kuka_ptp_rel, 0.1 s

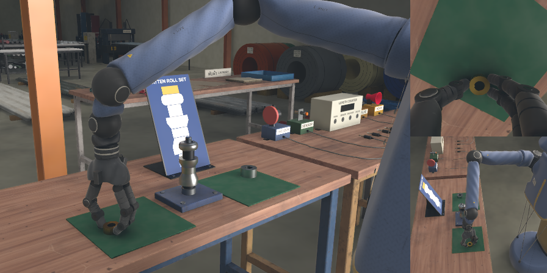R joints 108 -1 -123 87 -58 20 -18, 774 156 24, 0 0 -100, -96 -28 0, 34, tips 0 -29 177, 15 27 179, -15 28 178. Torso joints 647. Base. Camera -11 777 508, 59 -76 -25, -79 -61 1

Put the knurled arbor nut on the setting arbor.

PTP_REL {A1 0.52, A2 -0.23, A3 -0.51, A4 0.34, A5 0.54, A6 -0.07, A7 -0.26}
GRIP(19.1)
SET_thumb({thumb_x 0.0, thumb_y 4.6, thumb_z -1.5})
SET_index({index_x 0.0, index_y -3.1, index_z -1.6})
SET_middle({middle_x 0.0, middle_y -3.2, middle_z -1.6})
SET_torso({t1 -1.5})
